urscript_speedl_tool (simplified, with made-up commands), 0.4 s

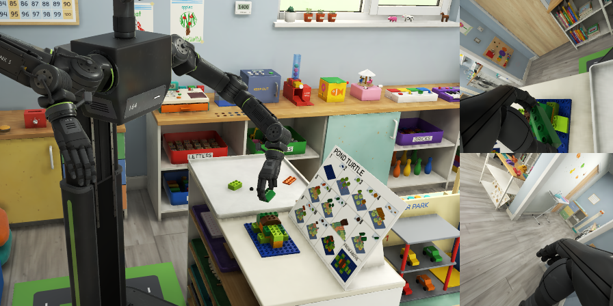R -300 489 992, -1 100 0, 63 0 -78, 81, tips 13 -10 103, 18 89 104, 3 90 105, -11 90 102, -24 88 86. L 165 798 1508, 13 99 -7, 46 0 89, 58, tips 13 -3 105, 20 -74 105, 5 -73 105, -8 -36 47, -18 -35 43. Base. Camera 910, 2 40 92, 100 -5 0

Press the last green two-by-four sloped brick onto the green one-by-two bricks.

right: speedl(in_tool([0.000, 0.001, 0.000, 0.00, 0.00, 0.00]), a=5)
right: rq_move(0)
right: set_thumb([0.000, 0.000, 0.000])
right: set_index([0.000, 0.000, 0.000])
right: set_middle([0.000, 0.000, 0.000])
right: set_ring([0.000, 0.000, 0.000])
right: set_little([0.000, 0.000, 0.000])
left: speedl(in_tool([-0.058, -0.085, 0.009, 0.10, 0.01, 0.68]), a=5)
left: rq_move(119)
left: set_thumb([-0.002, 0.020, 0.007])
left: set_index([0.002, -0.010, 0.002])
left: set_middle([0.002, -0.010, 0.002])
left: set_ring([0.000, 0.000, 0.000])
left: set_little([0.000, 0.000, 0.000])
set_base([0.000, 0.000, 0.000])
